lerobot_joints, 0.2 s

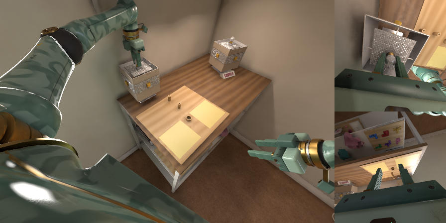R joints 32 39 -25 123 103 -107 13, 424 -145 167, 18 55 -81, -94 33 1, 46. L joints 96 49 -84 52 125 -117 23, 571 477 239, 0 1 -100, -32 -95 0, 26. Torso joints 359. Base. Camera 125 39 570, 55 32 -77, 50 -87 0
{"right_j1.pos": 31.6, "right_j2.pos": 38.6, "right_j3.pos": -24.9, "right_j4.pos": 123.0, "right_j5.pos": 102.5, "right_j6.pos": -107.0, "right_j7.pos": 13.0, "right_grip.pos": 42, "left_j1.pos": 96.2, "left_j2.pos": 49.2, "left_j3.pos": -83.7, "left_j4.pos": 51.8, "left_j5.pos": 125.1, "left_j6.pos": -117.2, "left_j7.pos": 23.1, "left_grip.pos": 24, "t1.pos": 359.2, "forward.pos": 0.0, "left.pos": 0.0, "turn_left.pos": 0.0}

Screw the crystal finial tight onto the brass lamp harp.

{"right_j1.pos": 31.4, "right_j2.pos": 38.7, "right_j3.pos": -24.8, "right_j4.pos": 123.0, "right_j5.pos": 102.5, "right_j6.pos": -107.0, "right_j7.pos": 12.9, "right_grip.pos": 42, "left_j1.pos": 96.6, "left_j2.pos": 49.2, "left_j3.pos": -83.8, "left_j4.pos": 52.0, "left_j5.pos": 125.3, "left_j6.pos": -117.7, "left_j7.pos": 23.5, "left_grip.pos": 0, "t1.pos": 359.4, "forward.pos": 0.0, "left.pos": -0.1, "turn_left.pos": 0.0}
